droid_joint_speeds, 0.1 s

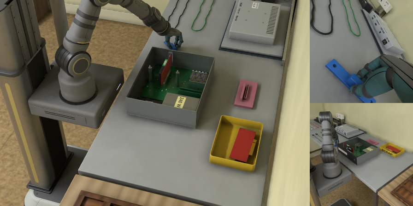R joints -56 23 2 115 -56 11 68, 324 394 19, 0 0 -100, 73 68 0, 11, tips 13 26 106, 18 50 106, 3 50 106. Torso joints 443. Base. Camera 747 -1154 1201, -23 69 -69, 95 30 -1

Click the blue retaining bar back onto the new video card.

[0.04, -0.02, 0.05, -0.01, 0.05, 0.03, -0.06, 1.00, 0.000, 0.038, -0.018, -0.010, -0.023, -0.008, 0.000, -0.014, -0.007, 0.000, 0.000, 0.000, 0.00]
